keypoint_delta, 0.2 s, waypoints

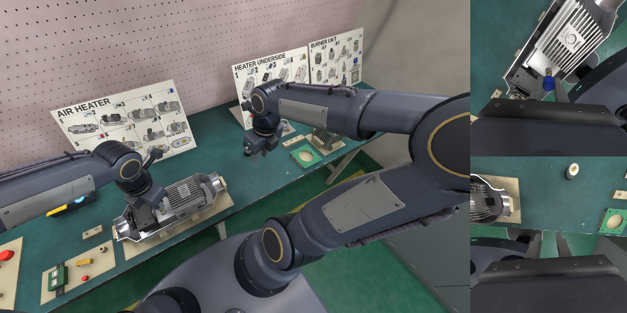R 80 480 358, 0 100 0, 78 0 62, 30. L -234 525 214, 0 100 0, 90 0 -43, 21. Base. Head -29 53. Camera 672, 0 80 60, 100 0 0

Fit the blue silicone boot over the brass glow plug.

R500500500 L499503500482501508520500490 B500500500
